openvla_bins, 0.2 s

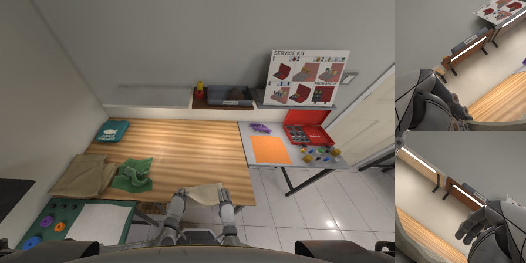R 129 364 732, -2 -17 98, -2 -98 -17, 56, tips 13 15 134, 25 87 135, 7 87 135, -11 87 131. L -62 330 700, 16 -3 99, -16 99 5, 0, tips 17 -42 135, 26 -53 135, 6 -52 136, -11 -51 132. Base. Head 0 48. Camera 837, 0 -67 -74

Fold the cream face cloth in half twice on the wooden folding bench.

128 129 128 128 128 128 115 129 132 128 128 124 128 128 124 128 128 124 128 128 128 128 128 128 128 0 128 128 128 128 128 128 128 128 128 128 128 128 128 128 128 128 128
